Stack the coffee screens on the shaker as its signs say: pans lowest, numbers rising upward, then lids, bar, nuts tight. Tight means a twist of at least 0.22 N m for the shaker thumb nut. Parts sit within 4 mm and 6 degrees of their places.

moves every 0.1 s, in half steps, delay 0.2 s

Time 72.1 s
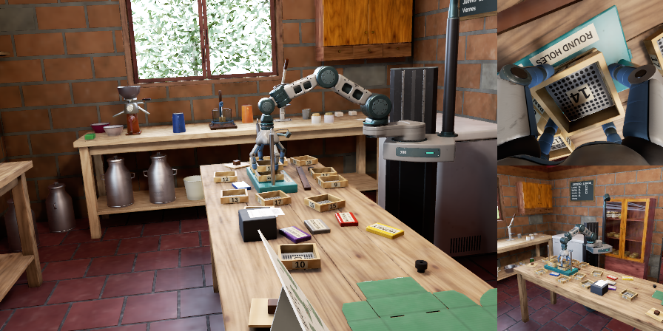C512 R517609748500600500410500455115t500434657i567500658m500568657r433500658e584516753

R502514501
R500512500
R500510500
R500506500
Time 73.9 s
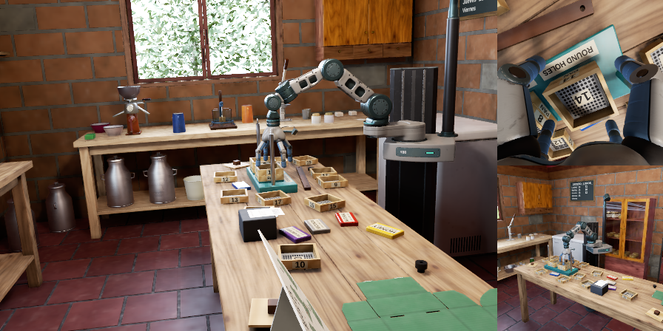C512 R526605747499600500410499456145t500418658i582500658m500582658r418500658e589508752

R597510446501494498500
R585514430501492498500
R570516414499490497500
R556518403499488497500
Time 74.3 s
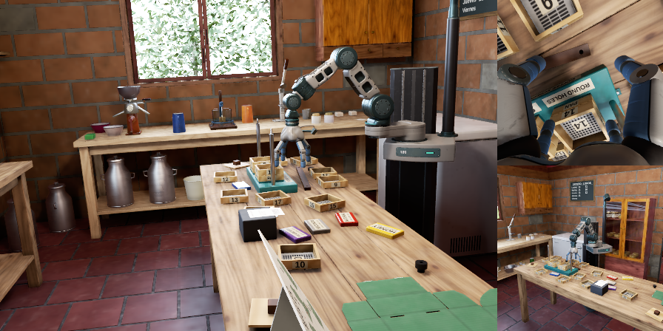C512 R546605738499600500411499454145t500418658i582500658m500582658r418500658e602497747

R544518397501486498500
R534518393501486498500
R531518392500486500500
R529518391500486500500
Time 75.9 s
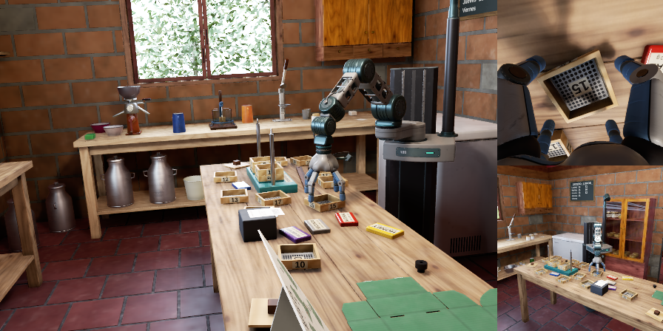C512 R567623669500600500429500429145t500418658i582500658m500582658r418500658e608510704

hold
R500520500t500511500i489500500m500488500r511500500
R500540500
R500540500t500511500i489500500m500489500r511500500
R500526500t500509500i490500500m500490500r510500500
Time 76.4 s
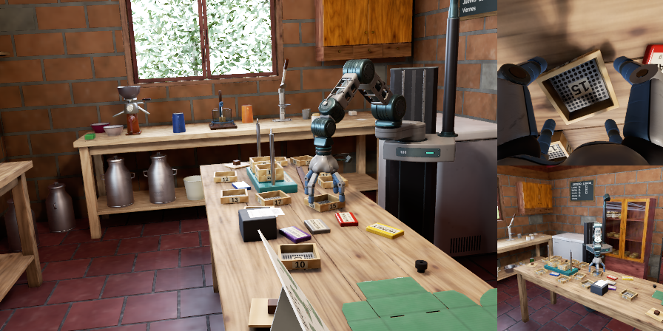C512 R567625669500600500429500429135t500424658i577500658m500577658r423500658e608510704

Rt500500499i496500500m500496500r504500500
R500504500t500498500i501500500m500501500r504500500
Rt500505500i493500500m500492500r508500500
Rt500513500i482500500m500481500r518500500
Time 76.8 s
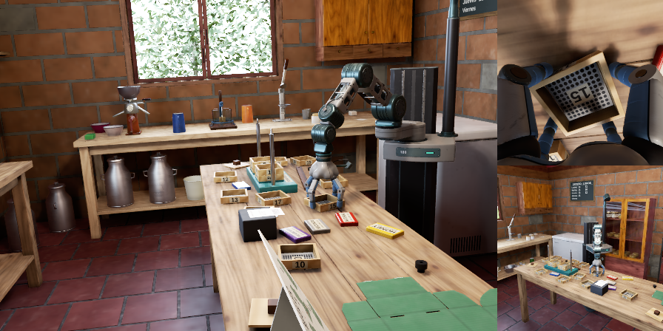C512 R567630669500600500429499429120t500430657i569500658m500569658r431500658e606514702

Rt500519499i473500498m500473498r526500498
R500498500
R500494500
R500490500i475500499
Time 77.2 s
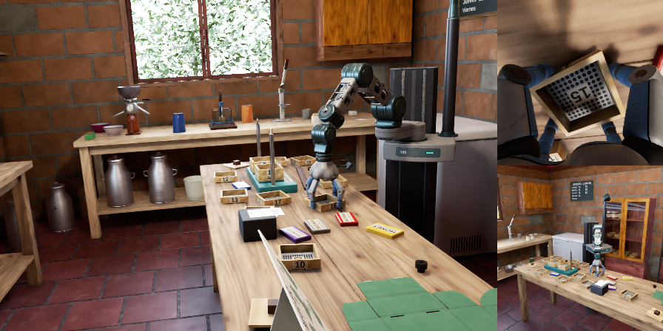C512 R567630669500600500429499429115t500433657i568500658m500567658r434500658e606514702

R499484502
R497474508
R497456516500502500500
R493440533500504500500
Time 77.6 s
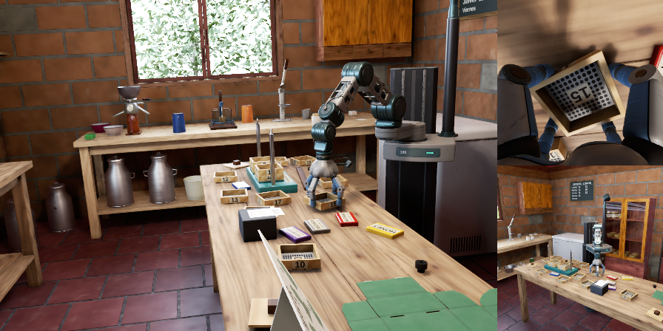C512 R567628669500600500429499429114t500433657i568500658m500567658r434500658e607513703

R489432556501508498500e509454554
R482434576501510498500e505452567
R478442594500512500500
R477452604500514500500
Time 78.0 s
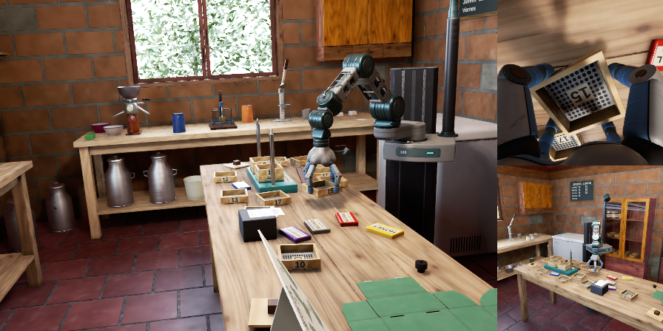C512 R565616678500600500426500432114t500433657i568500658m500567658r434500658e609505710

R476464608503514499500
R473470609503512499500
R471476610500512500500
R470478612500512500500
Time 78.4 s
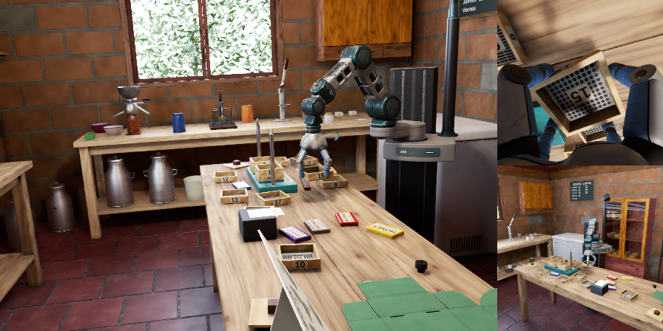C512 R560606699500600500420500439114t500433657i568500658m500566658r434500658e610497725

R466480611501512498500
R459482607501512498500
R451482606502512501500
R439484598502512501500
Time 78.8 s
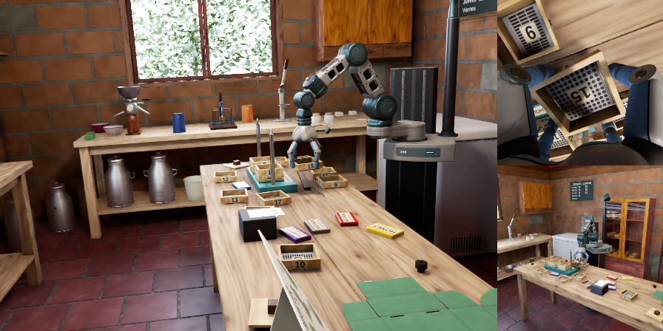C512 R554602723500600500416500446114t500433657i568500658m500566658r434500658e610493738

R426486587500510500500
R412490567500508500500
R399492548500506500500
R398496526502504501500
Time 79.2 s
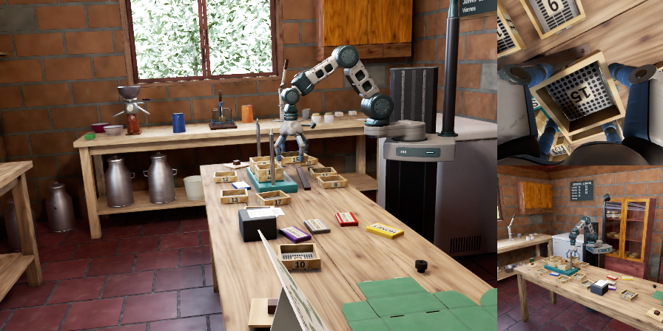C512 R541599742500600500412500453114t500433657i568500658m500566658r434500658e604495749

R407504513
R427514503499502502500
R456522500
R479520499
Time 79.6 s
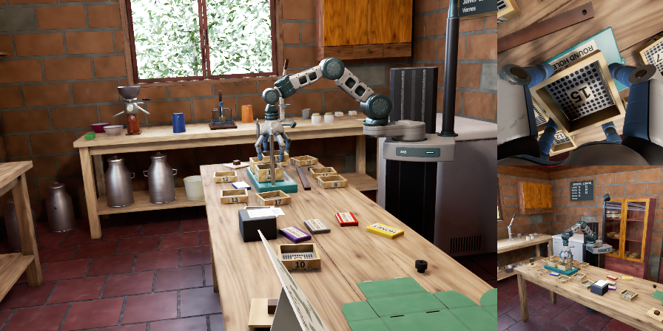C512 R521599748501600500411501455114t500433657i568500658m500566658r434500658e590507753

R492510497
hold
R499498497501500503500
R501498498
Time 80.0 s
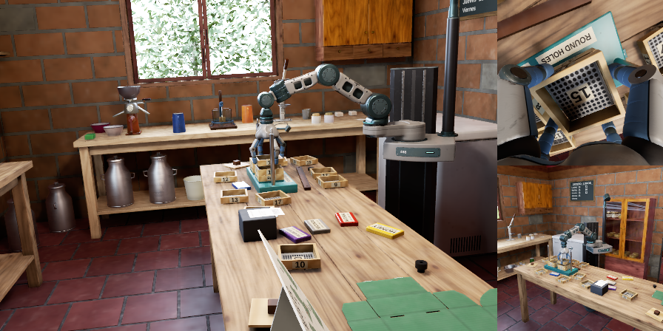C512 R517602748501600500410500456114t500433657i568500658m500566658r434500658e585513753

hold
hold
R499506502
R500512500
